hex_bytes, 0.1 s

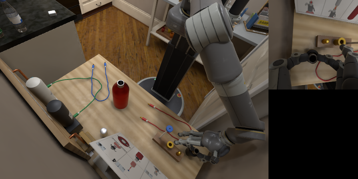R 356 727 110, -35 93 -14, -73 -18 65, 21, tips 0 -25 157, 30 95 176, 0 19 159, -30 94 177. Camera 792, 7 84 54, 100 -8 0

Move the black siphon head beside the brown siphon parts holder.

7FC7F981A800800800F4B800800800800800800800800800800800800
